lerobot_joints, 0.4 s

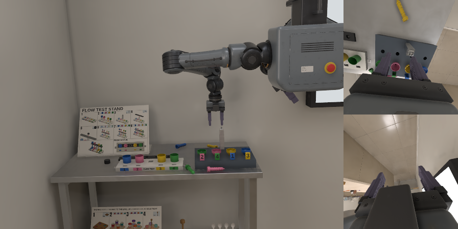R joints 127 -20 -108 117 -72 46 135, 214 -22 310, -11 -57 -81, 98 -18 0, 94. L joints 17 90 -34 140 -75 -17 -47, 275 368 190, 9 -1 -100, -9 -100 0, 52. Torso joints 562. Camera -1440 618 606, 98 -1 -20, -2 -100 -5
{"right_j1.pos": 127.0, "right_j2.pos": -20.4, "right_j3.pos": -108.2, "right_j4.pos": 116.6, "right_j5.pos": -72.4, "right_j6.pos": 46.3, "right_j7.pos": 134.5, "right_grip.pos": 100, "left_j1.pos": 16.7, "left_j2.pos": 89.6, "left_j3.pos": -34.0, "left_j4.pos": 140.2, "left_j5.pos": -75.0, "left_j6.pos": -17.0, "left_j7.pos": -47.2, "left_grip.pos": 56, "t1.pos": 562.4}

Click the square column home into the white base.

{"right_j1.pos": 126.9, "right_j2.pos": -20.4, "right_j3.pos": -108.2, "right_j4.pos": 116.5, "right_j5.pos": -72.3, "right_j6.pos": 46.2, "right_j7.pos": 134.6, "right_grip.pos": 100, "left_j1.pos": 22.4, "left_j2.pos": 83.4, "left_j3.pos": -35.9, "left_j4.pos": 139.5, "left_j5.pos": -83.5, "left_j6.pos": -16.6, "left_j7.pos": -43.7, "left_grip.pos": 56, "t1.pos": 563.0}
